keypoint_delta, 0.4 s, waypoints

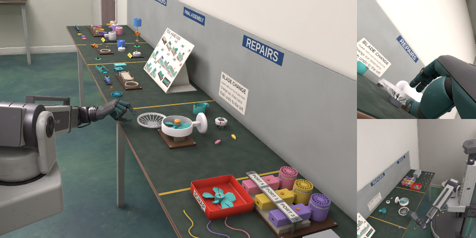R -151 669 1367, 90 43 -3, 43 -90 -1, 22, tips 15 29 121, 24 66 123, 6 66 123, -9 31 77, -18 31 69. Base. Camera 712, 3 44 90, 100 -7 0

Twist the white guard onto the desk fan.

R521510500497505501501497501t500500500i501500499m500500500r500500501l500501502 B500500500
